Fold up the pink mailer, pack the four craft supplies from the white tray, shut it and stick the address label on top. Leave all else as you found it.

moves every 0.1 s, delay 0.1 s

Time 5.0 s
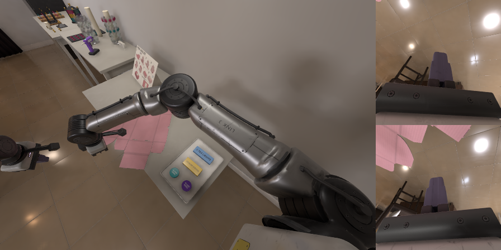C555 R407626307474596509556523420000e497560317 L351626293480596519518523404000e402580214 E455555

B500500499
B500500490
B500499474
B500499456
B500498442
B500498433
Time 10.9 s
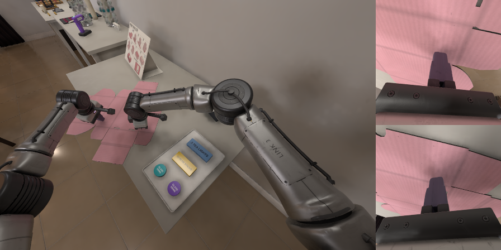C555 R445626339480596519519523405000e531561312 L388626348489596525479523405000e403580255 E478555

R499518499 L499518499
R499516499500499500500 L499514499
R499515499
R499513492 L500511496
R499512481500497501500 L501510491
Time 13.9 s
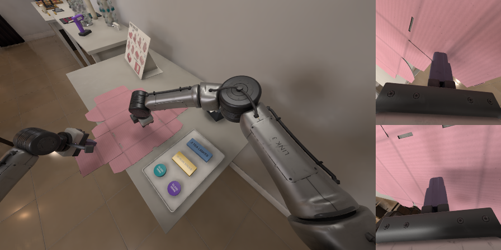C555 R447623346473592528558539429000e537560314 L398624310519587545457548424000e372588209 E478555

R505526516503498500500 L538499445514519485500e490503441
R501520503 L535507449513518486500
R500508500 L529518457511515488500
L519532475507510492500
L510540492
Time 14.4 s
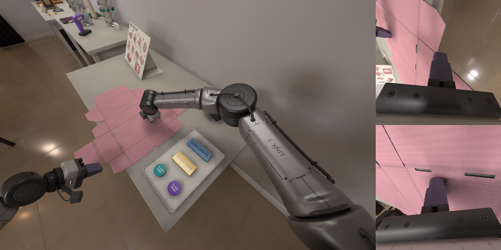C555 R450630356471591531561542433000e538566315 L416626285552567552452574453000e368590182 E478555

L514530509
L521510518
L518488516
L509475509
L506471505
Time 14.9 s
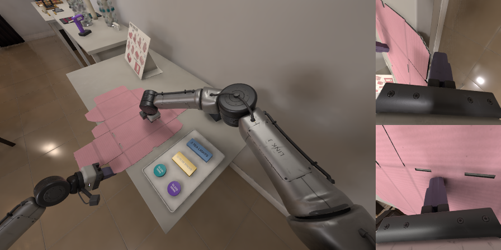C555 R450630355471591531561542433000e537566315 L424636288557564551453577456000e370597187 E478555

L509473507
L514478512
L518484516e502497522
L522489519
L523492520
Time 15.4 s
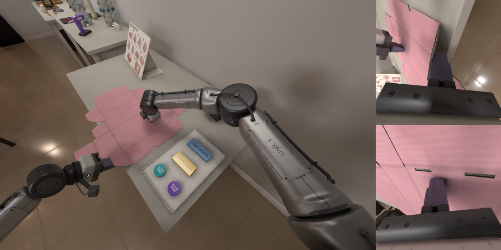C555 R450630356471591531561542433000e538566315 L429623293556565551453576456000e370594194 E478555

L524496521
L525499521
L524501520
L521505518
L515511514
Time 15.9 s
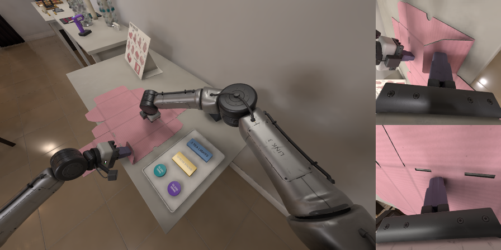C555 R450630356471591531561542433000e538566315 L441621304557565551453576456000e375597209 E478555

L510514509
L506515504
L504514502
L502512501
L501509500
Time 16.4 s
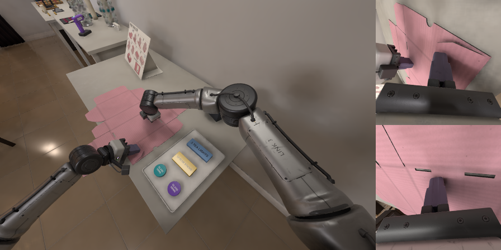C555 R450630356471591531561542433000e538566315 L446627308557564552453576456000e378601214 E478555

hold
L500505499498500502540
L499490496493500508540
L497472492486500515540
L495456488483500519540e499455527
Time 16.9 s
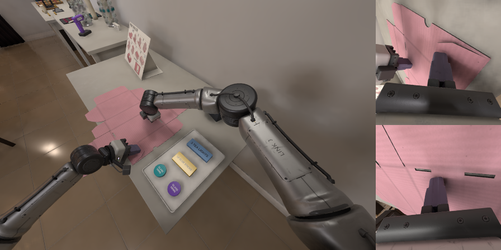C555 R450630356471591531561542433000e537566315 L446627308554568549450573454003e378600215 E478555

L495453487483499522533e502448530
L493465484489496530500e505453527
L492481480496494537500
L491494477502492542500
L489502479506492541500
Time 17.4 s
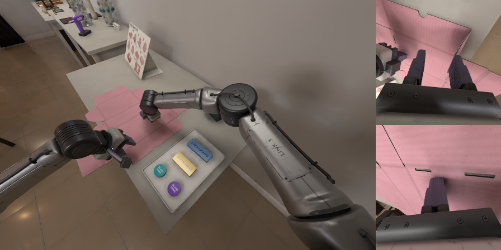C555 R450630356471591531561542433000e538566315 L443609301513593534429533438045e379578228 E478555

L486516490506494533500
L484529500504496522500
L484536508501498511500e504512504
L487532510
L492520507500500501500
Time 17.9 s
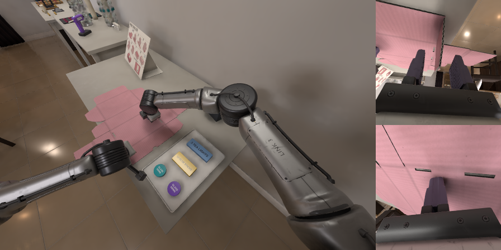C555 R450630356471591531561542433000e537566315 L436618297465585539427501432045e384576235 E478555

L498508502
L500501500
hold
L500500499500500500460
L500500499500500500460
L500500499500500500460
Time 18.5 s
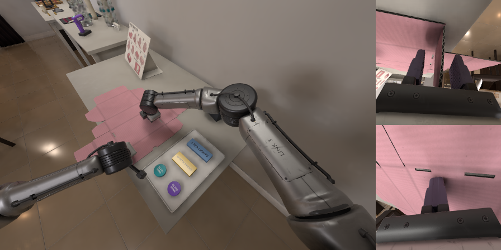C555 R450630356471591531561542433000e538566315 L434623299464585539427500432045e384578235 E478555

L500500500500500500460
L500500500500500500467
hold
hold
hold
